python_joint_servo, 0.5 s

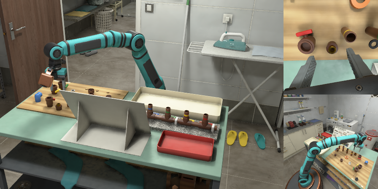R joints 4 22 68 0 90 -47, 874 -57 993, -1 1 -100, -68 73 1, 61. Base. Camera 1664 1472 1811, -61 -65 -46, -73 68 2
arm.servo_j([0.072, 0.383, 1.184, 0.008, 1.575, -0.818])
arm.gripper.move(0.061)
base.move(0.000, 0.000, 0.000)

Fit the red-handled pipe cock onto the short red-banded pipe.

arm.servo_j([0.133, 0.455, 1.143, 0.002, 1.537, -0.915])
